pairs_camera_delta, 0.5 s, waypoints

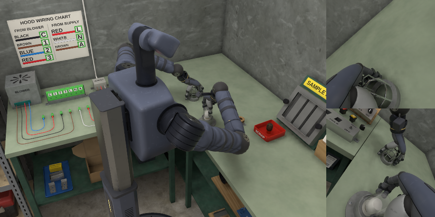R 239 12 1665, 3 82 57, -22 -56 80, 41, tips 15 17 124, 24 74 125, 6 74 125, -10 43 56, -22 42 51. L 188 -75 1901, 3 82 57, -93 24 -29, 84, tips 15 2 125, 21 -96 127, 4 -97 125, -12 -97 122, -27 -96 107. Base. Camera 1911, -3 -82 -57

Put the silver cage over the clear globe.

R: position x=+0 y=-14 z=-9 rotation rx=+0.0 ry=+0.3 rz=+0.2 grip=+23 thumb thumb_x=+0 thumb_y=-13 thumb_z=+0 index index_x=+0 index_y=+15 index_z=+0 middle middle_x=+0 middle_y=+15 middle_z=+0 ring ring_x=+0 ring_y=-1 ring_z=+2 little little_x=+0 little_y=+0 little_z=+3 | L: position x=-1 y=+0 z=+0 grip=-34 thumb thumb_x=+0 thumb_y=-17 thumb_z=+0 index index_x=+0 index_y=+10 index_z=-1 middle middle_x=+0 middle_y=+12 middle_z=+0 ring ring_x=+0 ring_y=+14 ring_z=+0 little little_x=+0 little_y=+10 little_z=+2
